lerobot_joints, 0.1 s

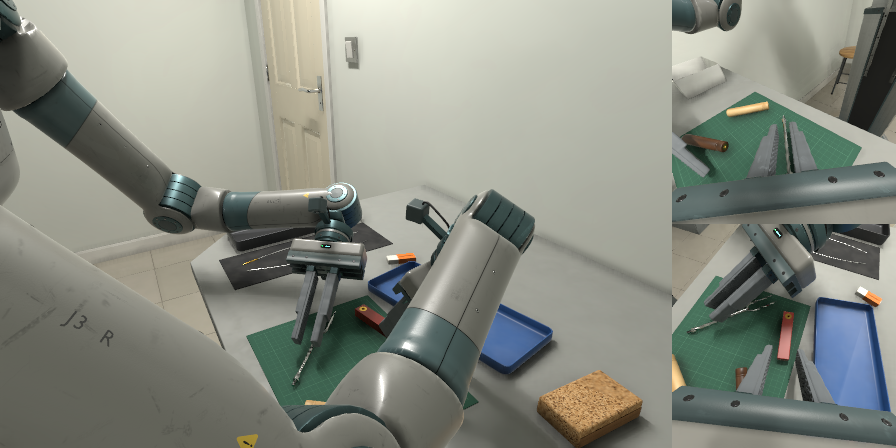R joints 38 15 -41 82 68 -90 113, 586 -2 44, -18 55 -82, 95 31 0, 40. L joints 26 21 -37 85 -88 95 -88, 440 26 40, -51 -71 -49, -81 58 0, 20. Torso joints 807. Camera 320 -512 476, 29 86 -41, 94 -34 -6
{"right_j1.pos": 38.5, "right_j2.pos": 15.1, "right_j3.pos": -41.2, "right_j4.pos": 81.8, "right_j5.pos": 67.9, "right_j6.pos": -89.6, "right_j7.pos": 113.2, "right_grip.pos": 31, "left_j1.pos": 26.1, "left_j2.pos": 20.9, "left_j3.pos": -37.0, "left_j4.pos": 85.0, "left_j5.pos": -87.5, "left_j6.pos": 95.3, "left_j7.pos": -87.7, "left_grip.pos": 15, "t1.pos": 806.8}

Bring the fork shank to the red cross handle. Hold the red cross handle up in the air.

{"right_j1.pos": 37.6, "right_j2.pos": 14.0, "right_j3.pos": -42.0, "right_j4.pos": 80.2, "right_j5.pos": 66.6, "right_j6.pos": -87.9, "right_j7.pos": 112.3, "right_grip.pos": 31, "left_j1.pos": 25.5, "left_j2.pos": 20.2, "left_j3.pos": -37.8, "left_j4.pos": 83.2, "left_j5.pos": -88.5, "left_j6.pos": 94.3, "left_j7.pos": -89.7, "left_grip.pos": 15, "t1.pos": 806.9}
